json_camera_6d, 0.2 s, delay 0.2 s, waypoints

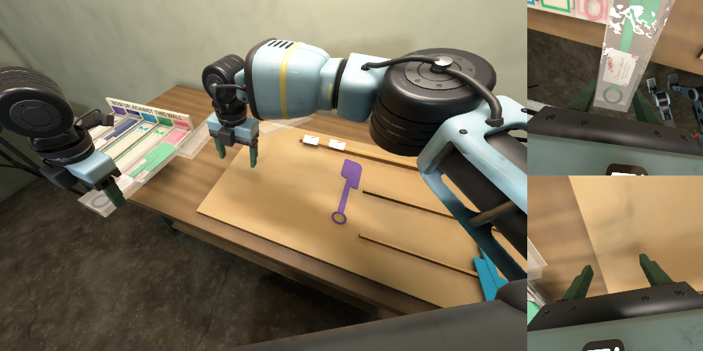R -71 -49 527, 0 65 76, 93 27 -23, 83. L -335 40 409, -15 65 74, 92 38 -14, 62. Base. Head -8 49. Camera 437, 0 -66 -75
{"right": {"position": [-0.071, -0.049, 0.527], "rotation": [0.359, -0.705, 0.612, 0.933, 0.273, -0.233], "gripper": 0.083}, "left": {"position": [-0.335, 0.040, 0.409], "rotation": [0.373, -0.659, 0.653, 0.916, 0.375, -0.144], "gripper": 0.062}, "base": [0.000, 0.000, 0.000], "head": [-0.141, 0.854]}

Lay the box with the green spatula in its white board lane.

{"right": {"position": [-0.071, -0.049, 0.526], "rotation": [0.359, -0.705, 0.612, 0.933, 0.273, -0.233], "gripper": 0.083}, "left": {"position": [-0.341, 0.037, 0.414], "rotation": [0.378, -0.651, 0.658, 0.914, 0.376, -0.154], "gripper": 0.059}, "base": [0.000, 0.000, 0.000], "head": [-0.141, 0.855]}
